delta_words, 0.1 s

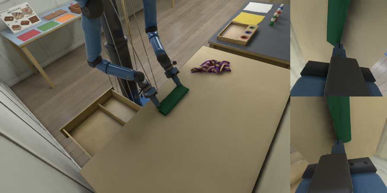R -25 857 693, 46 79 -41, 59 -61 -53, 2. L 136 857 875, 46 79 -41, -59 61 53, 2. Base. Camera 1698, -9 74 67, 99 13 0

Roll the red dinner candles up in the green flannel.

R left 5 down 14 away 4 tipnear 1 tipright 2 open 22 L left 5 down 14 away 4 tipnear 1 tipright 1 open 22 B500500500
